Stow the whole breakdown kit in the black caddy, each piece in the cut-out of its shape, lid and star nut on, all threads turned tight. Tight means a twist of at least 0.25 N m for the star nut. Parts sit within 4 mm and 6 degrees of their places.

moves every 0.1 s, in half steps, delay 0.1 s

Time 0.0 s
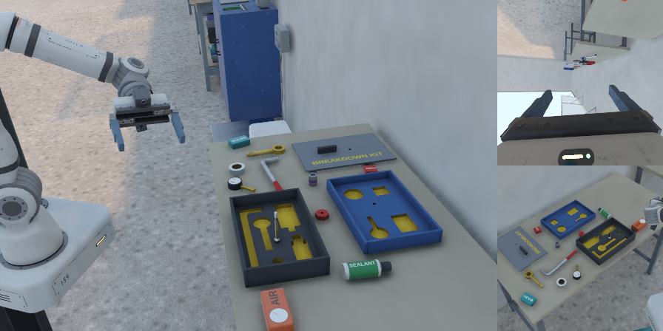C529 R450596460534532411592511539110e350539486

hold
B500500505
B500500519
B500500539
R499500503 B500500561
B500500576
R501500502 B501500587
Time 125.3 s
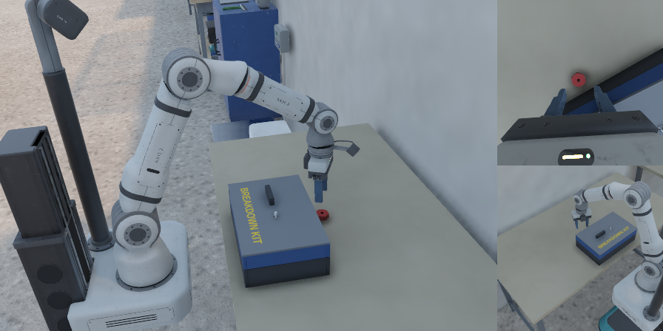C529 R544681528501600498472499404054e464577504

R500556500503488501500
R500528500
hold
hold
hold
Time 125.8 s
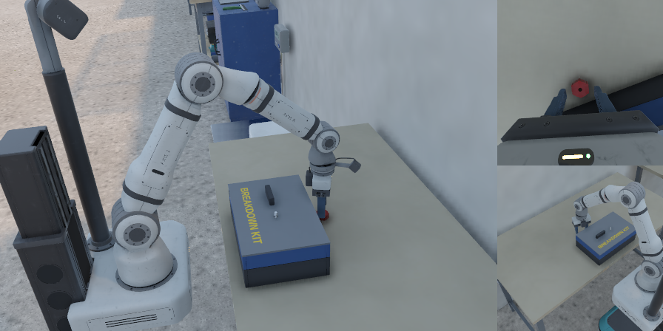C529 R544691528500600500480500402054e470580506

hold
R500500500
R500502500
R500506500500498500500
R500508500500496500500
R500510500
R500510500
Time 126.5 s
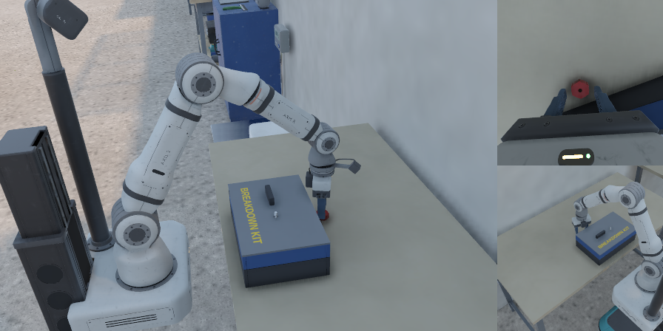C529 R544692528501600500482500402054e471581506

R500510500
R500510500
R500512500
R500512500
R499510498500500500470
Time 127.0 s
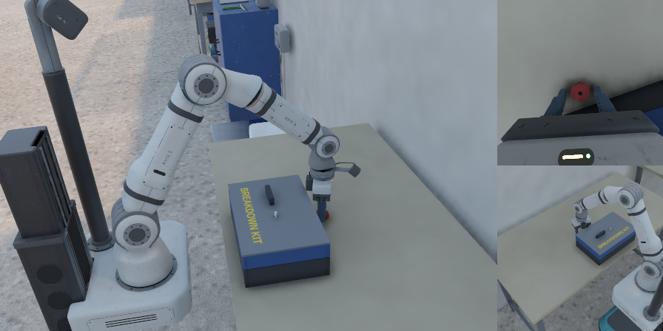C529 R544695528500600500482500402054e472582506

R497506499
R498504501
hold
hold
hold
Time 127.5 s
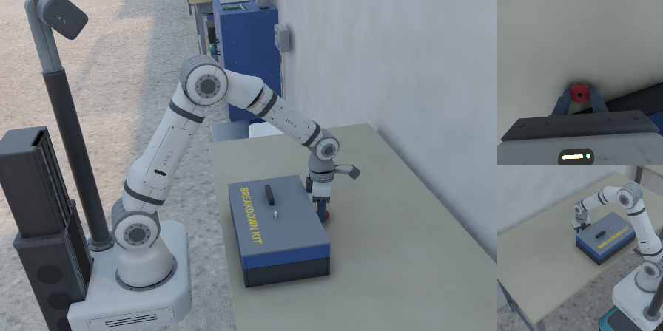C529 R544697528501600500482500402036e473582507

hold
hold
R499482498500494500500
R499462498500484500500
R499440498501466497500
R498432497501450497500
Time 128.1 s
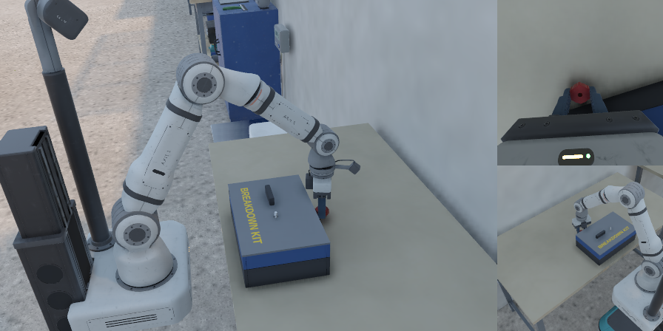C529 R544692528501600500489500401035e471581506

R496430493501438497500
R492434491499432496500
R488438489498430494500
R484442487498432494500
R483446485498432494500
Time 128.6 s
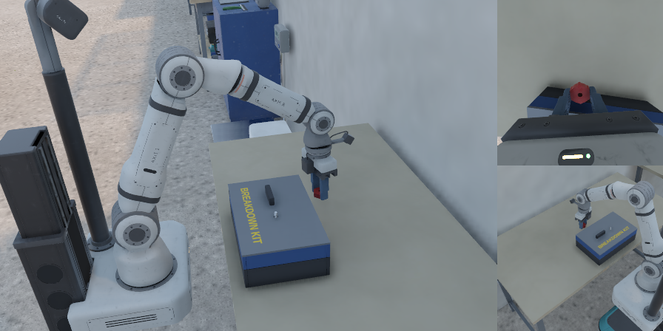C529 R542675526505600501544499410035e461575503

R482450483497430492500
R480454480496430493500
R476458478494432494500
R474464474495432496500
R471466474495430496500
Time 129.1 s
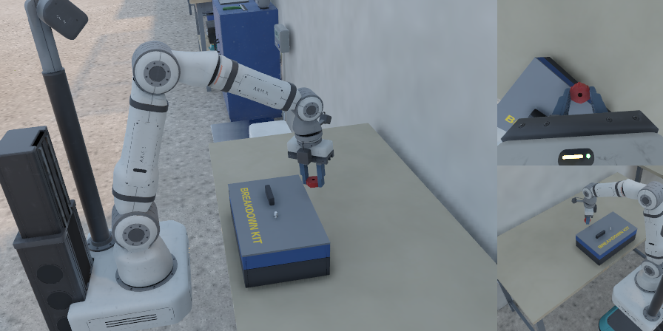C529 R537663521510600502587493452035e449570499

R469468470494430499500
R467472471493430500500
R465476468492432503500
R462480467492432503500
R461482466493430504500
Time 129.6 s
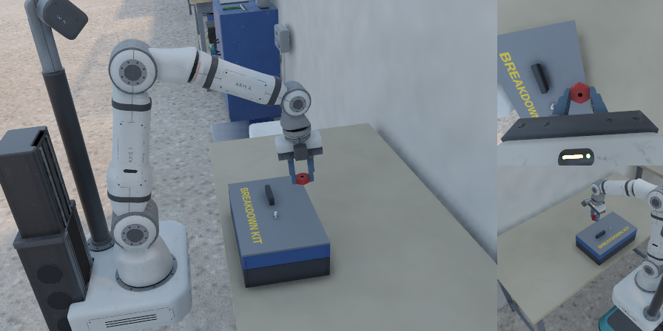C529 R528656513509600502599491511035e438568495

R460484464493430504500
R457488463494430506500
R456494462494430506500
R455506460495430508500
R456518462496432505500
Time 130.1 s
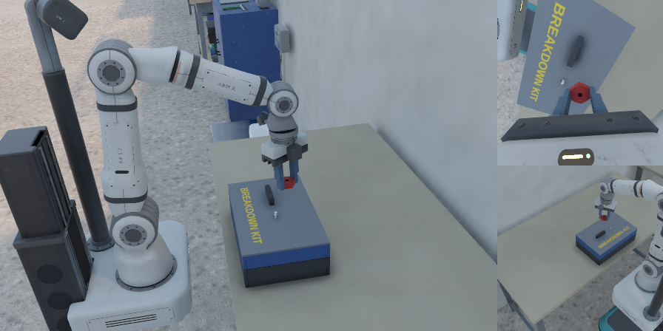C529 R518654504504600501575497566035e429566493

R462536467498434504500
R472548475499438503500
R486550485499452503500
R493540493500466500500
R496522498500482500500
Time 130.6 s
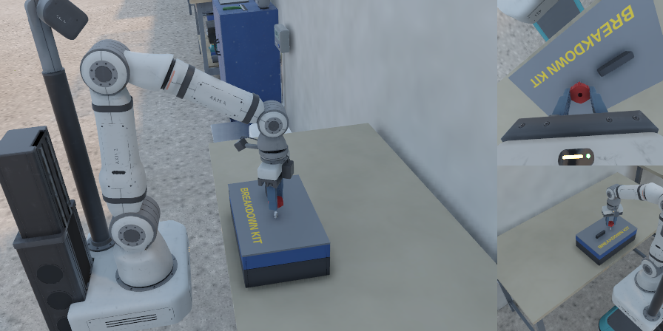C529 R511664497501600500533500594035e426566492

R500508500
hold
hold
hold
R500504500
R500508500
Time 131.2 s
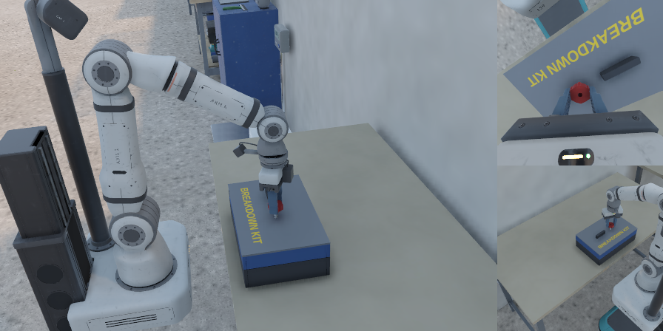C529 R510666497501600500528500596035e427566492

R498510501
R498508501
R500506500
R502506499
R500508500
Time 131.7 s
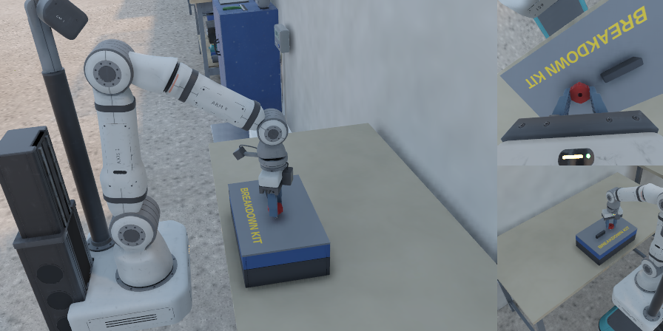C529 R510668497501600500528500596035e428566492

R500508500
R500506500
R499506498
R499508498
R500508500
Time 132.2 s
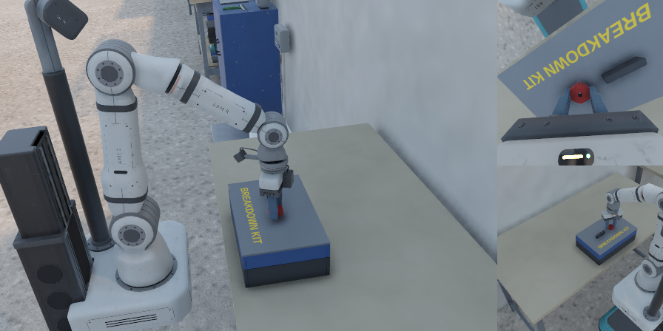C529 R510670497501600500528500596035e429566492

R500500500
hold
hold
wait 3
R500500500500526500500
R500500500500556500500
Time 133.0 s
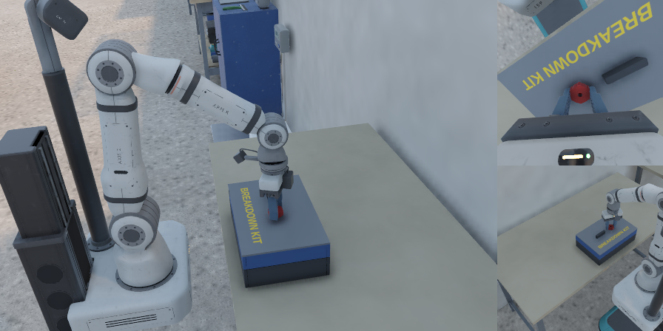C529 R510670497501600500528500596035e429566492

R500500500500584500500
R500500500500602500500
R500500500500612500500
R500500500500614500500
R498500501500614500500
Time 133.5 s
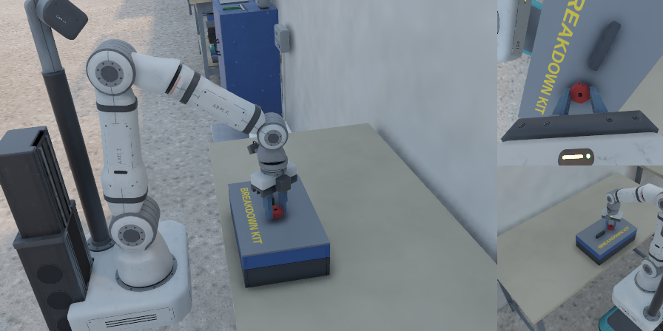C529 R510670497501600500585499553035e429566492

R498500501500614500500
R498500501500614500500
R498500501500614500500
R498500501500614500500
R498500501500614500500
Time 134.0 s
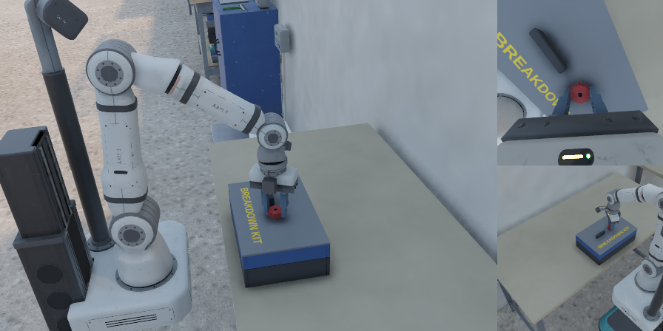C529 R510670497501600500591499458035e429566492

R500500500500612500500
R500500500500612500500
R500500500500614500500
R500500500500614500500
R500500500500614500500
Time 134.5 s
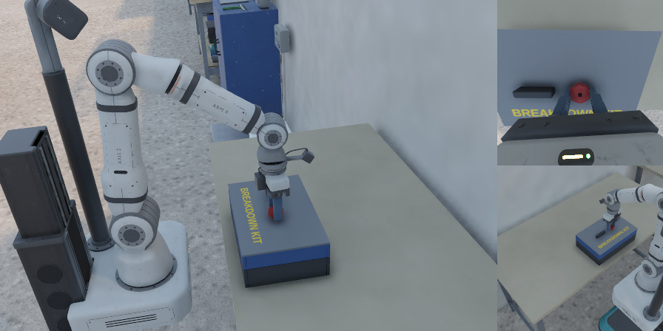C529 R510670497501600500514500401035e429566492

R500500500499614498500
R500500500499614498500
R500500500500614500500
R500500500500614500500
R500500500499614498500
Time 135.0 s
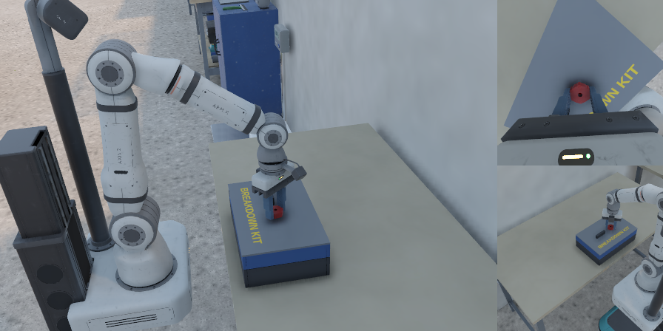C529 R510670497501600500425501434035e429566492

R500500500499614498500
R500500500500614500500
R500500500500614500500
R500500500500610500500
R500500500500594500500
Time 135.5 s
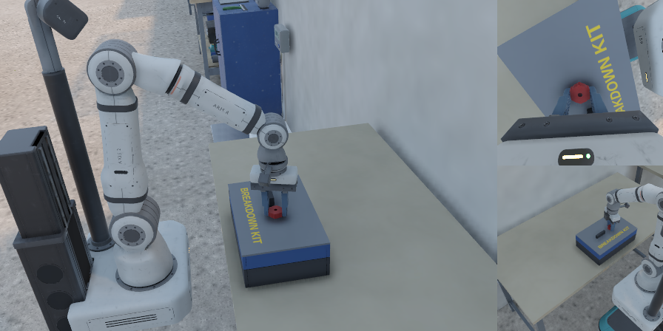C529 R510670497501600500404501528035e429566492

R500500500500574500510
R500500500500548500500
R500500500500528500500
hold
hold
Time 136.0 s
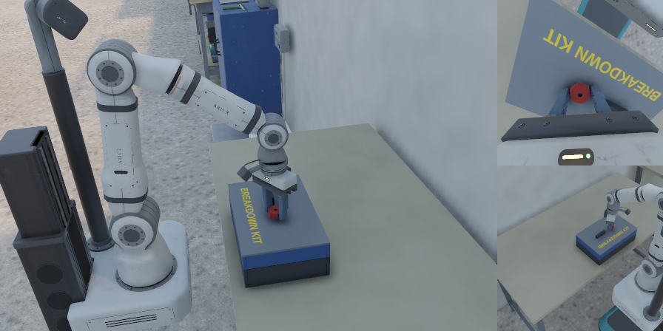C529 R510670497501600500435500576045e429566492

hold
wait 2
R500500500500472500500
R500500500500440500500
R500500500500408500500
R498498501500390500500
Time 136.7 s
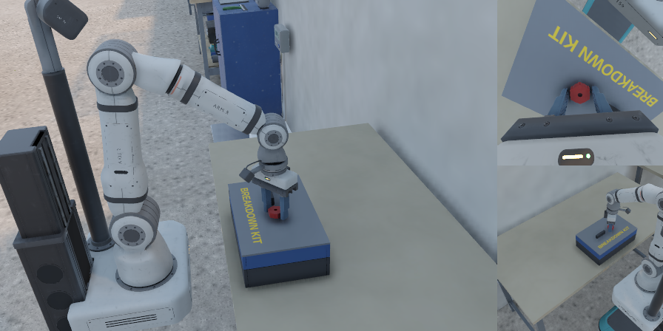C529 R510670497501600500422501563045e429566492

R498498501500380500500
R499500498500378500500
R499500498500376500500
R500500500500376500500
R498500501500378500500
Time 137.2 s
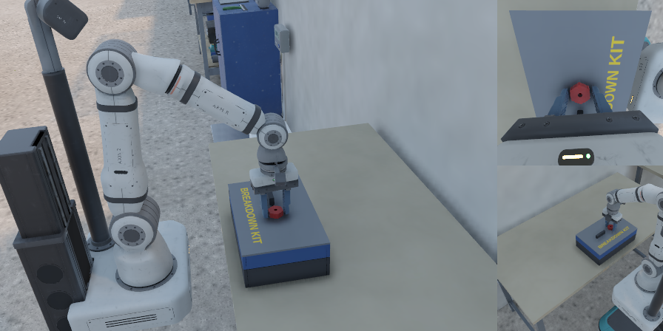C529 R510670497501600500406501466045e429566492

R500500500500378500500
R499500498500378500500
R499500498500376500500
R499500498500376500500
R502500499500378500500
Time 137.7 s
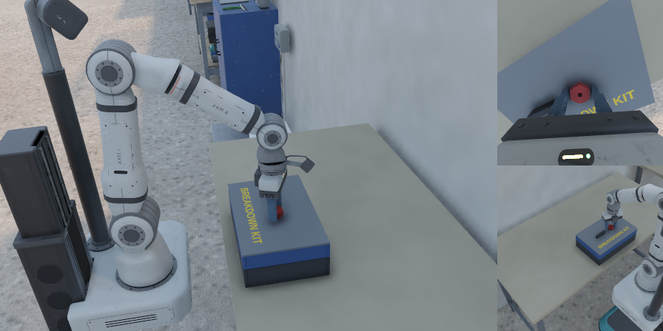C529 R510670497501600500485500401045e428566492

R502500499500378500500
R500500500499378498500
R500498500499376498500
R500498500498376501500
R502500499498378501500
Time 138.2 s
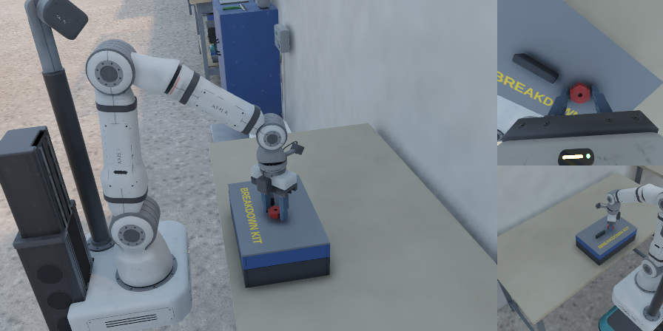C529 R510670497502600500580499440045e428566492

R500502500500378500500
R500500500500378500500
R500498500500376500500
R503500501500376500500
R500500500500380500500
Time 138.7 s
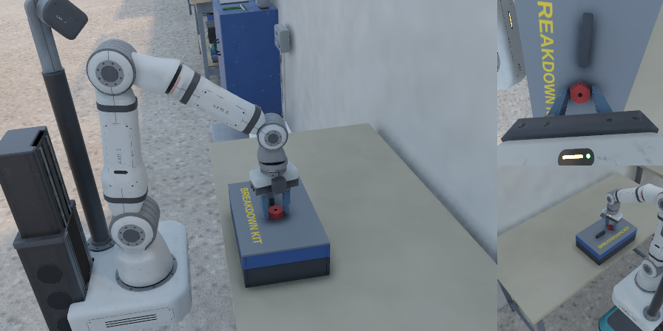C529 R510670497501600500591499542045e429566492

R500500500500392500500
R500500500500410500478
R500500500500442500500
R500500500500470500500
hold
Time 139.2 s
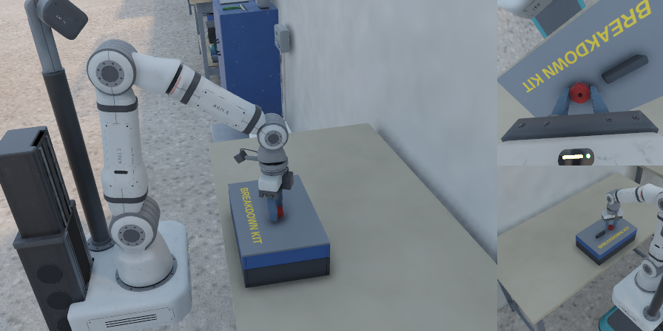C529 R510670497501600500529500596036e429566492

hold
hold
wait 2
R500498500500526500500
R500498500500556500500
R500498500500586500500
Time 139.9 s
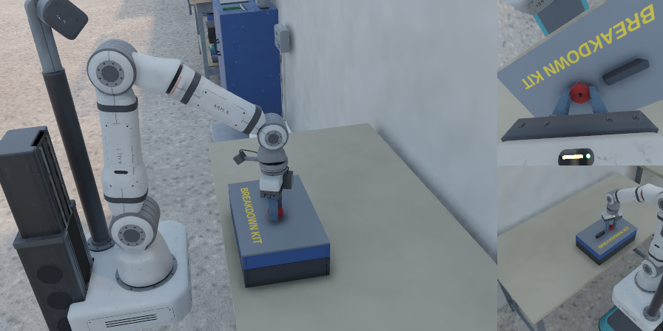C529 R510670497501600500530500595035e429566492

R500500500500604500500
R500500500500612500500
R500500500500614500500
R500500500500614500500
R498500501500614500500
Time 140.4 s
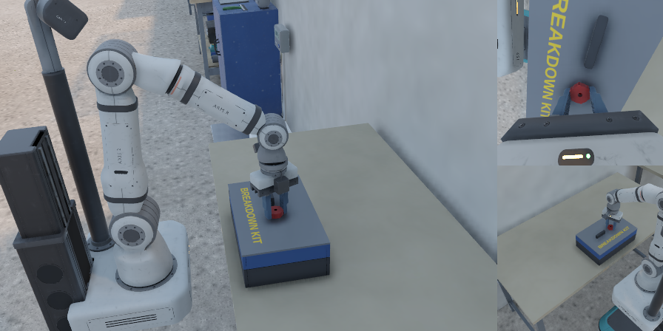C529 R510670497501600500592499538035e429566492

R498500501500614500500
R498500501500616500500
R498500501500616500500
R500500500500614500500
R500500500500614500500
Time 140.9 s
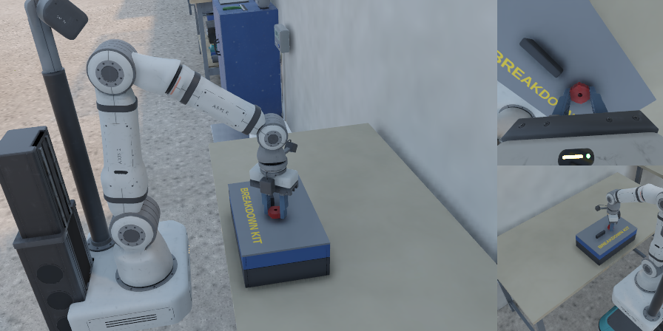C529 R510670497501600500582499442035e429566492

R500500500500614500500
R500500500500616500500
R500500500500616500500
R500500500500614500500
R500500500500614500500
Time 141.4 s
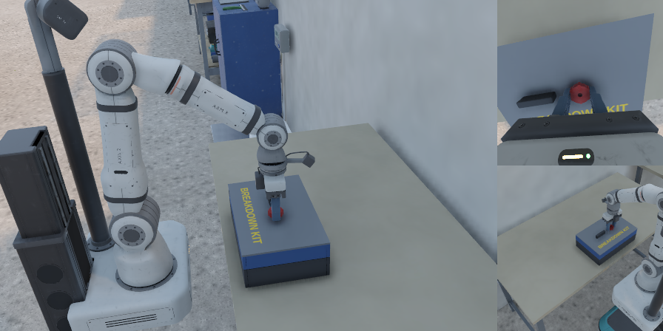C529 R510670497501600500495500400035e429566492

R500500500500614500500
R500500500500614500500
R500500500500614500500
R500500500500616500500
R500500500500616500500
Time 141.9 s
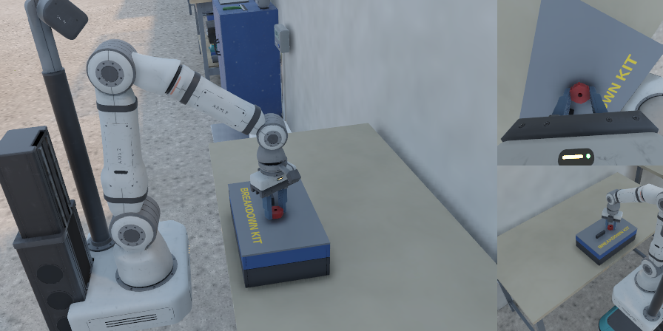C529 R510671497501600500414501450035e429566492

R500500500500614500500
R500500500500614500500
R500500500500612500500
R500500500500596500500
R500500500500574500510
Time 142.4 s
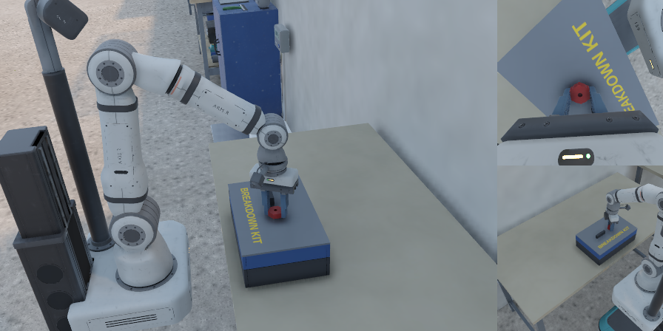C529 R510671497501600500411501546035e429566492

R500500500500548500500
R500500500500526500500
R500498500500512500500
hold
hold
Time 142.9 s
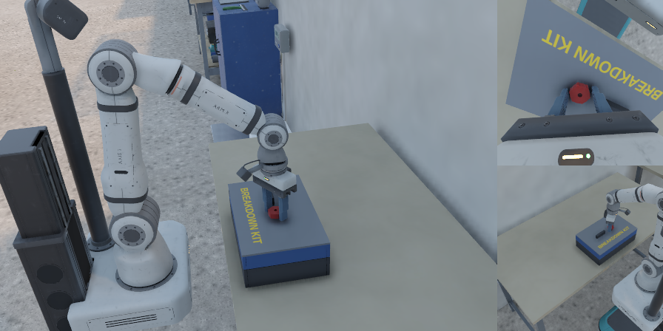C529 R510671497501600500436501577045e429566492

hold
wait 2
R500500500500470500500
R500500500500438500500
R500500500500408500500
R500500500500390500500
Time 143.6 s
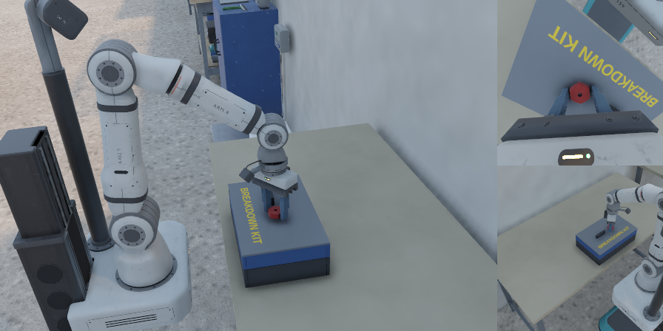C529 R510670497501600500422501562045e429566492

R498500501500380500500
R498500501500378500500
R499500498500378500500
R499500498500378500500
R499500498500376500500
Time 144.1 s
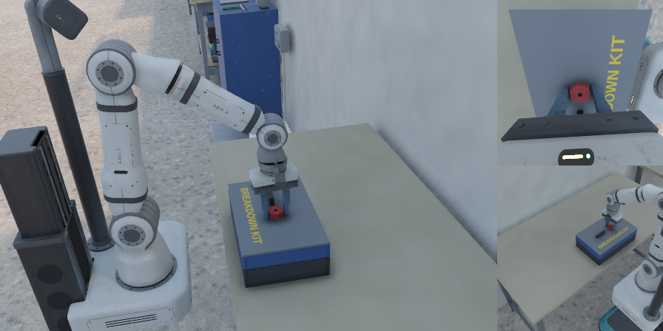C529 R510671497501600500406501466045e429566492

R500500500498376501500
R500500500498378501500
R500500500500378500500
R499498498500378500500
R499498498500376500500
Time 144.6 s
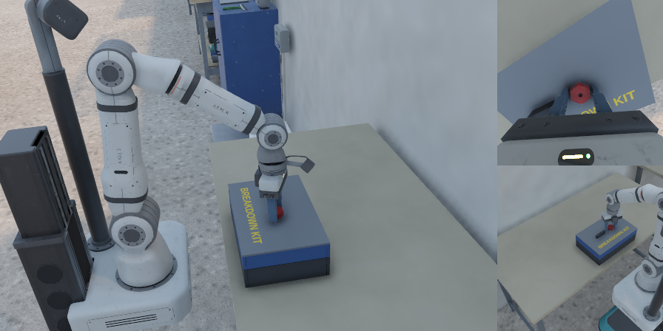C529 R510671497501600500485500401045e429566492

R500500500500376500500
R500500500500378500500
R502500499498378501500
R502500499498378501500
R500500500500376500500
